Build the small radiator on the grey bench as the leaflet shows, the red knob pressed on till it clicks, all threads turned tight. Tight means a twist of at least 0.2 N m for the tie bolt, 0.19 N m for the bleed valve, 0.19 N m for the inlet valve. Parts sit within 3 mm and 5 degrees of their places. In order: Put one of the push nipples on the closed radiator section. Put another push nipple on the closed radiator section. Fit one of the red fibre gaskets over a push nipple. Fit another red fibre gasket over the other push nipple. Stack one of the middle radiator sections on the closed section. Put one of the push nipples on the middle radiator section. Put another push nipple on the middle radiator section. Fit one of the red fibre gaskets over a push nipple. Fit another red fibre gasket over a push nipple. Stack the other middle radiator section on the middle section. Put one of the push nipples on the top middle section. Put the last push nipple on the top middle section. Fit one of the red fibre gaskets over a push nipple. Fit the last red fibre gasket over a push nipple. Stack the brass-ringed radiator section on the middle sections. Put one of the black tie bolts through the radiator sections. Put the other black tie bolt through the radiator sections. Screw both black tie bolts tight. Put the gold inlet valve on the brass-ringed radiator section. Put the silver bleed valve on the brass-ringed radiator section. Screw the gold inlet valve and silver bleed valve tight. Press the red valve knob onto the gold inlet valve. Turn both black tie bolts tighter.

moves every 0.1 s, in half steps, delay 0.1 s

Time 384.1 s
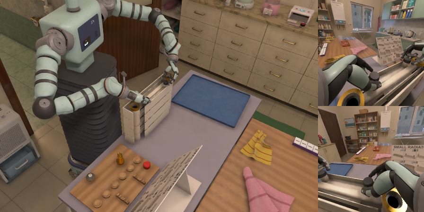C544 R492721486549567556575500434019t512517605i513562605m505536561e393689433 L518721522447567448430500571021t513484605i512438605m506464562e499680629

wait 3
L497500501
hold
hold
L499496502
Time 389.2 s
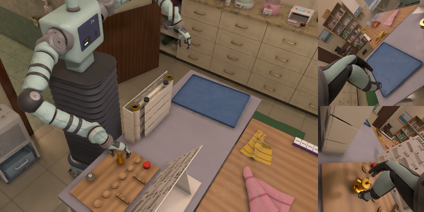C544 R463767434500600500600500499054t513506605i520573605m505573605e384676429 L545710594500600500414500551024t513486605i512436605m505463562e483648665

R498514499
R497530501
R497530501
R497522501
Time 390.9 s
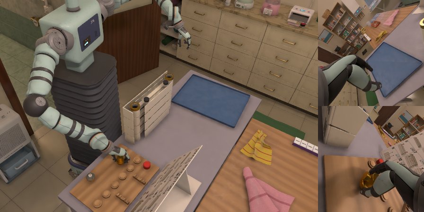C544 R463778434500600500600500499034t513514605i520561606m505561606e386684431 L545710594500600500414500551024t513486605i512436605m505463562e483648665

Rt501512497i499497498m500496497
Rt501517497i499494499m500494498
Rt501515497
Rt501515497i499492499m500492498
hold
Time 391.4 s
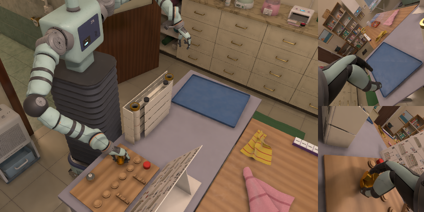C544 R463778434500600500600500499034t513516604i520562605m505562605e386684431 L545710594500600500414500551024t513486605i512436605m505463562e483648665

hold
R497486501
R497476501
R500466500
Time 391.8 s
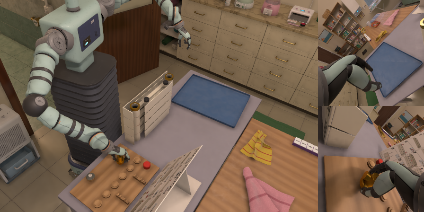C544 R463776434500600500600500499033t513516604i520561606m505562605e386683431 L545710594500600500414500551024t513486605i512436605m505463562e483648665

R501454504500498500500e503462491
R507430517500492500500
R514410531500488500500
R516402538500486500500
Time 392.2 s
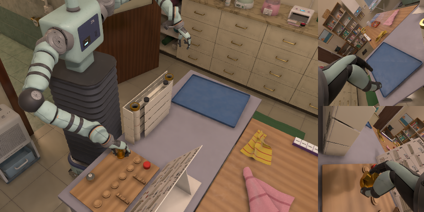C544 R464764436500600500600500503033t513516604i520561606m505562605e385675429 L545710594500600500414500551024t513486605i512436605m505463562e483648665

R518400538500484500500
R518398538502484501500
R518398538502484501500
R518400538500482500500
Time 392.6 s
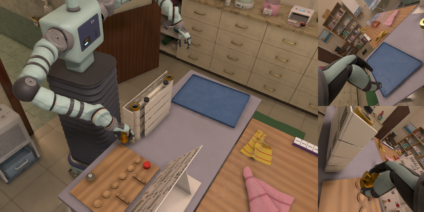C544 R469743444500600500599500514033t513516604i520561606m505562605e386660428 L545710594500600500414500551024t513486605i512436605m505463562e483648665

R518400538500482500500
R519400537502484501500
R521400537502484501500
R520400539500484500500
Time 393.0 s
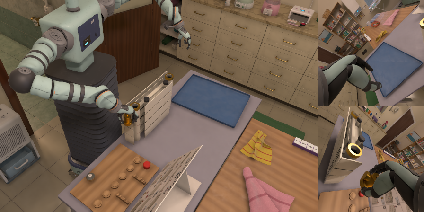C544 R473721452500600500596500527033t513516604i520561606m505562605e385651428 L545710594500600500414500551024t513486605i512436605m505463562e483648665

R520400539500484500500
R520404544502482501500
R525412549502482501500
R534428564500482500500e550480508
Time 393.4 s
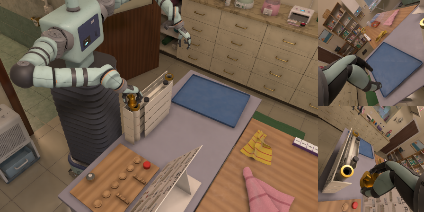C544 R478700461500600500592501539033t513516604i520561606m505562605e388645429 L545710594500600500414500551024t513486605i512436605m505463562e483648665

R540446576500480500500
R546472585500480500500
R548496590501482498500
R546514589501482498500
